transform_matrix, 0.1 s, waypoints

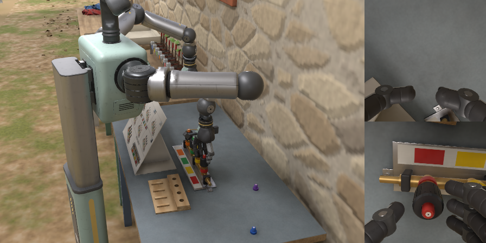R 374 -149 123, -1 -1 -100, 5 100 -1, 48, tips 0 -33 145, 23 30 146, 0 32 147, -23 31 146. L 560 345 198, 1 0 -100, 63 -77 1, 20, tips 0 20 129, 23 -102 129, 0 -18 130, -23 -102 129. Base. Camera -346 -1374 1006, 40 80 -45, 89 -45 0
right matrix: -0.999 0.050 -0.008 0.374 0.050 0.999 -0.010 -0.149 0.008 -0.011 -1.000 0.123; gripper: 0.048; thumb: 0.000 -0.033 0.145; index: 0.023 0.030 0.146; middle: 0.000 0.032 0.147; ring: -0.023 0.031 0.146
left matrix: 0.773 0.634 0.007 0.560 0.634 -0.773 -0.004 0.345 0.003 0.007 -1.000 0.198; gripper: 0.020; thumb: 0.000 0.020 0.129; index: 0.023 -0.102 0.129; middle: 0.000 -0.018 0.130; ring: -0.023 -0.102 0.129
base: 0.000 0.000 0.000

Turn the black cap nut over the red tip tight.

right matrix: -0.999 0.049 -0.009 0.374 0.049 0.999 -0.010 -0.149 0.008 -0.010 -1.000 0.144; thumb: 0.000 -0.035 0.145; index: 0.023 0.033 0.146; middle: 0.000 0.033 0.147; ring: -0.023 0.033 0.146
left matrix: 0.773 0.634 0.007 0.559 0.634 -0.773 -0.003 0.344 0.004 0.007 -1.000 0.198; thumb: 0.000 0.020 0.128; index: 0.023 -0.103 0.129; middle: 0.000 -0.017 0.130
base: -0.001 0.000 0.000
